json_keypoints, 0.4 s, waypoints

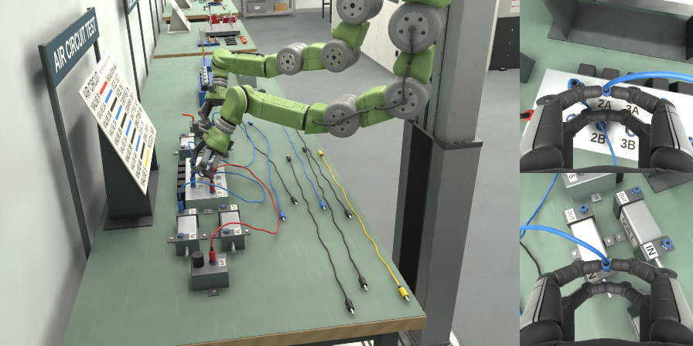R 537 -413 62, 21 53 -82, 93 -37 0, 8, tips 18 -11 130, 18 12 130, -18 5 131, -18 -5 131. L 614 -43 64, 57 8 -82, 14 -99 0, 7, tips 18 11 131, 18 -12 131, -18 -5 130, -18 5 130. Base. Camera 613 1318 709, -12 -89 -44, -99 15 -4
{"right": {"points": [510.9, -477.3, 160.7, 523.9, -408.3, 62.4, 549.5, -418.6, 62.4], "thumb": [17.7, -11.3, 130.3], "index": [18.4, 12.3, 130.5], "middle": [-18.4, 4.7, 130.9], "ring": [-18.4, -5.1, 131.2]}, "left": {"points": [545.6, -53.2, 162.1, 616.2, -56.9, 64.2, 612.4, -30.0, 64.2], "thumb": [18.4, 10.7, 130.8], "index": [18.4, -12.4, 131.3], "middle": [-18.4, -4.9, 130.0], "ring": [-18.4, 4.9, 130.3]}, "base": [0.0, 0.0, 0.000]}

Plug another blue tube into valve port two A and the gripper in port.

{"right": {"points": [511.4, -477.0, 159.9, 527.8, -409.5, 61.6, 546.3, -417.0, 61.6], "thumb": [18.3, 4.9, 119.1], "index": [21.4, -13.1, 111.9], "middle": [-18.4, -20.3, 110.4], "ring": [-18.4, 21.0, 109.7]}, "left": {"points": [549.0, -54.2, 167.8, 618.4, -54.4, 69.3, 615.6, -34.6, 69.3], "thumb": [18.3, -4.8, 120.5], "index": [18.4, 12.1, 114.9], "middle": [-18.4, 15.6, 114.5], "ring": [-18.4, -15.5, 114.8]}, "base": [0.1, -0.1, 0.000]}
